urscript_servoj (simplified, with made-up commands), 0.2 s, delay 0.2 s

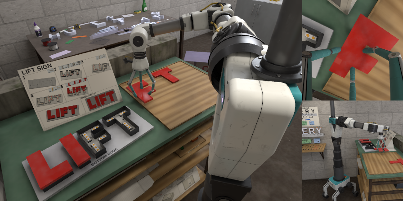R joints 39 88 -51 102 -95 79 -39, 396 -477 938, 0 0 -100, -60 -80 0, 63, tips 0 -42 199, 31 18 199, -31 18 198. Torso joints 433. Base. Camera 98 352 1549, 23 -76 -60, -96 -27 -3
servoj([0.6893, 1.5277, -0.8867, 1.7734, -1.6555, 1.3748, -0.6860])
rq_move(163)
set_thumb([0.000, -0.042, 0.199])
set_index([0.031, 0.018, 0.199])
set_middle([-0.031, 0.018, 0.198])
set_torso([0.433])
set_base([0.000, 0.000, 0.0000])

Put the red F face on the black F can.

servoj([0.8227, 1.2754, -0.9097, 1.8423, -1.7870, 1.5603, -0.4550])
rq_move(185)
set_thumb([0.000, -0.020, 0.195])
set_index([0.013, -0.001, 0.193])
set_middle([-0.013, 0.000, 0.193])
set_base([0.000, 0.000, -0.0005])
